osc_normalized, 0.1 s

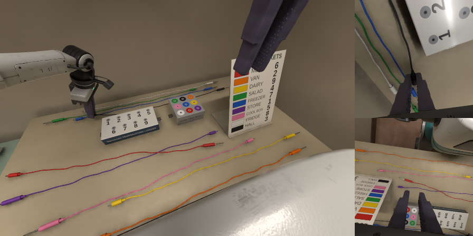R 281 -198 1214, 0 0 -100, 0 100 0, 21. L 626 218 893, 8 33 -94, -97 22 -1, 12. Base. Camera 143 -26 1302, 61 -22 -76, -34 -94 0

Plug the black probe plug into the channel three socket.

[0.000, 0.000, 0.000, 0.000, 0.000, 0.000, 0.67, -0.001, 0.160, -0.004, 0.000, 0.000, 0.000, 1.00, 0.000, 0.000, 0.000]
